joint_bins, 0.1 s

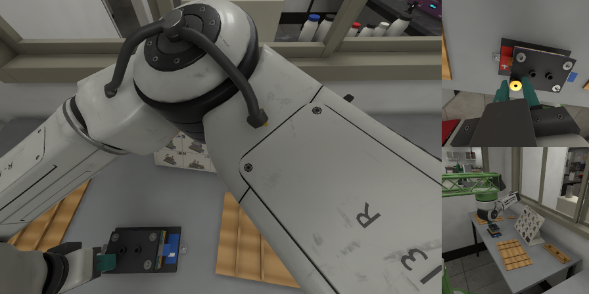R joints -30 95 -110 93 -87 69 -82, 451 464 101, 0 0 -100, 39 -92 0, 31. Torso joints 472. Base. Camera 511 197 528, 52 2 -85, 3 -100 0

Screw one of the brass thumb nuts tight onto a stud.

128 127 129 127 128 129 84 83 128 128 128 128
